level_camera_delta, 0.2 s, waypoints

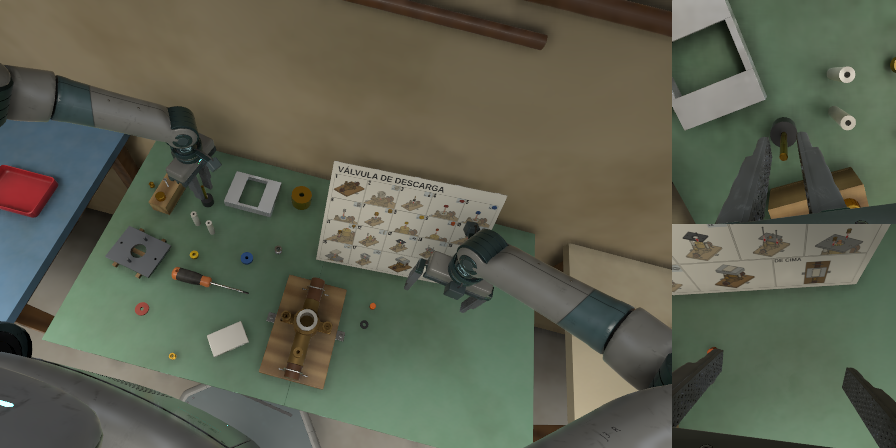R 326 888 268, 0 100 0, 93 0 -37, 128. L -268 965 569, 0 100 0, -44 0 -90, 28. Base. Camera 1037, 9 89 45, 100 -10 0

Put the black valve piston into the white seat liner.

R500500500 L500500500500500500472 B500500500
